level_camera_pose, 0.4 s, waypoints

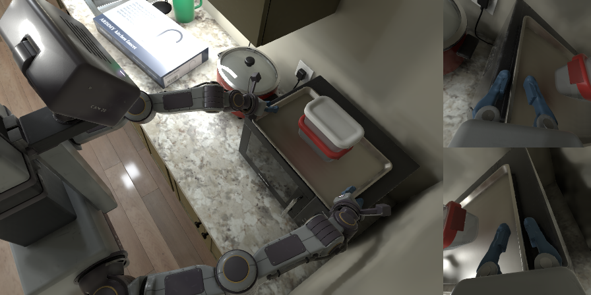R 411 745 270, 59 52 62, 53 34 -78, 23. L 197 745 584, 80 52 31, 53 -34 -78, 23. Base. Camera 1946, 4 87 49, 100 -4 0
R603686317559552562553534422023 L549686396580552531553466422023 B500500500

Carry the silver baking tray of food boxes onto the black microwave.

R601682316559552562553534422024 L546682397579552532553466423024
